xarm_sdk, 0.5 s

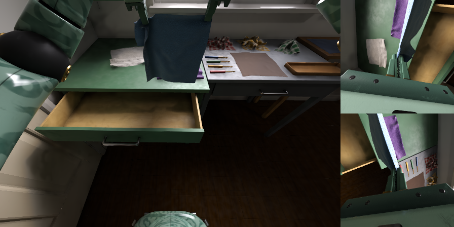R 709 -124 1085, 50 2 -86, 86 -5 50, 2. L 713 84 1075, 50 -5 -86, -87 0 -50, 4. Base. Head 0 52. Camera 222 0 1193, 61 0 -79, 0 -100 0
right.set_servo_cartesian([708.6, -123.9, 1084.6, 149.9, -2.6, 88.3])
right.set_gripper_position(19)
left.set_servo_cartesian([713.2, 84.0, 1075.4, -149.9, -2.5, -91.7])
left.set_gripper_position(32)
base.move(0.0, 0.0, 0.0)
head.move(0.0, 52.0)

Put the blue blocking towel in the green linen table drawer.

right.set_servo_cartesian([696.6, -109.6, 1055.8, 152.7, -2.1, 89.1])
right.set_gripper_position(0)
left.set_servo_cartesian([696.7, 97.1, 1042.1, -153.2, -2.1, -90.7])
left.set_gripper_position(50)
base.move(0.2, -0.1, 0.0)
